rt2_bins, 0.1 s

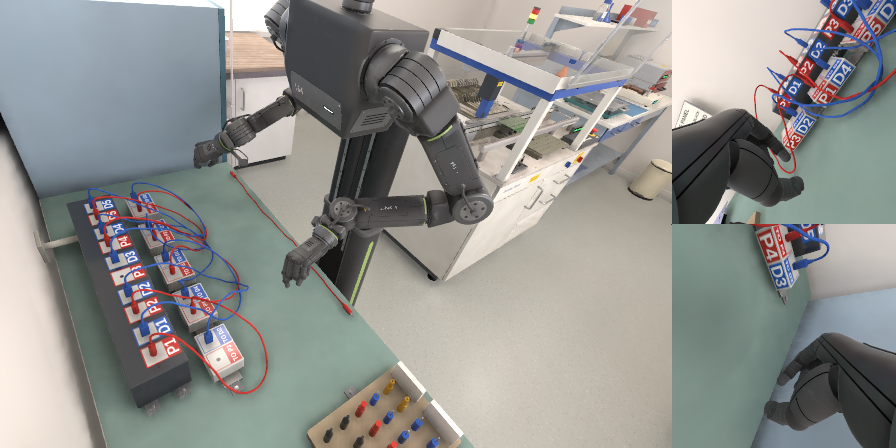R 243 -366 72, -11 -54 -84, 99 -15 -4, 11, tips 12 23 104, 13 56 105, 5 36 62, -8 34 56, -18 33 50. L 264 199 92, 33 29 -90, -94 4 -33, 10, tips 13 -23 104, 13 -56 105, 5 -37 62, -8 -33 55, -18 -32 50. Base. Camera 611 612 743, -56 -53 -64, -77 61 18

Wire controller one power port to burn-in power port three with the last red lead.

0 118 129 125 121 127 131 222 128 128 128 128 128 128 128 128 128 128 128 128 128 128 128 115 135 123 139 132 131 221 128 128 128 128 128 128 128 128 128 128 128 128 128 128 128 128 128 128
